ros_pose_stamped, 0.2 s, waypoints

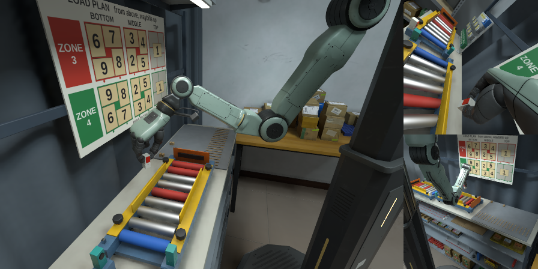R 264 604 1035, 20 15 -97, -38 92 6, 6, tips 21 38 149, 22 72 150, 8 55 76, -13 52 67. Base. Camera -343 676 1385, 83 -38 -41, -41 -91 2
pose: {position: {x: 0.2638, y: 0.6040, z: 1.0348}, orientation: {x: -0.190, y: 0.974, z: 0.052, w: 0.114}}
gripper: {position: 0.0059}
thumb: {thumb_x: 0.0208, thumb_y: 0.0383, thumb_z: 0.1485}
index: {index_x: 0.0220, index_y: 0.0721, index_z: 0.1499}
middle: {middle_x: 0.0081, middle_y: 0.0546, middle_z: 0.0759}
ring: {ring_x: -0.0134, ring_y: 0.0521, ring_z: 0.0674}
base: {forward: 0.0000, left: 0.0000, turn_left: 0.000}

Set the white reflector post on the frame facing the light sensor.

pose: {position: {x: 0.2154, y: 0.6411, z: 1.0352}, orientation: {x: -0.246, y: 0.962, z: 0.050, w: 0.108}}
gripper: {position: 0.0000}
thumb: {thumb_x: 0.0220, thumb_y: 0.0504, thumb_z: 0.1453}
index: {index_x: 0.0231, index_y: 0.0612, index_z: 0.1463}
middle: {middle_x: 0.0081, middle_y: 0.0538, middle_z: 0.0765}
ring: {ring_x: -0.0134, ring_y: 0.0522, ring_z: 0.0674}
